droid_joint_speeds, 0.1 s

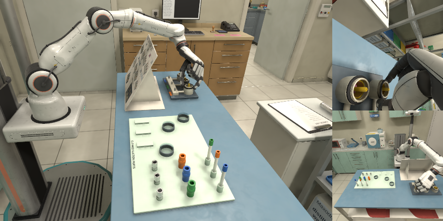R joints -22 45 62 -75 92 29, 746 89 62, -28 -42 -86, 85 -53 -1, 28, tips 21 32 177, 21 100 178, 9 62 94, -14 59 84, -30 57 76. Torso joints 450. Base. Camera 440 -939 541, 15 84 -52, 99 -16 4

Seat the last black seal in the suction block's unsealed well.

[0.00, 0.02, 0.01, 0.01, -0.03, 0.03, 0.90, 0.000, 0.000, 0.000, 0.000, 0.000, 0.000, 0.000, 0.000, 0.000, 0.000, 0.000, 0.000, 0.000, 0.000, 0.000, 0.000, 0.000, 0.000, 0.00]
